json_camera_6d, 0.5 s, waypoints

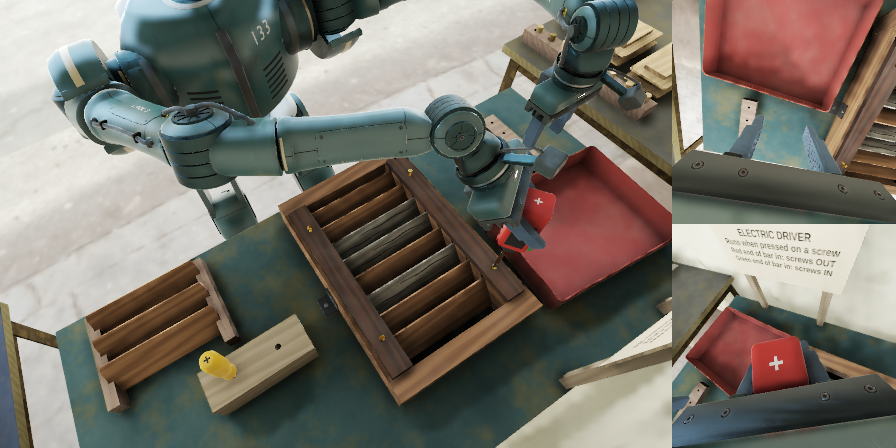R 284 3 546, 71 57 42, -40 82 -42, 42. L 371 -161 694, 9 49 87, -85 49 -18, 56. Base. Camera 743, -8 -49 -87
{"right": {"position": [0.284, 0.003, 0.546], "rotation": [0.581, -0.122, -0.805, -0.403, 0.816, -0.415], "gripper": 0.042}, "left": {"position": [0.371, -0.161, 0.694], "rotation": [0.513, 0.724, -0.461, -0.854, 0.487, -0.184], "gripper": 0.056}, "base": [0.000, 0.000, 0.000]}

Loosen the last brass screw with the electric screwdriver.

{"right": {"position": [0.287, 0.009, 0.557], "rotation": [0.590, -0.116, -0.799, -0.401, 0.817, -0.415], "gripper": 0.032}, "left": {"position": [0.373, -0.160, 0.695], "rotation": [0.513, 0.725, -0.459, -0.854, 0.486, -0.185], "gripper": 0.056}, "base": [0.000, 0.000, 0.000]}
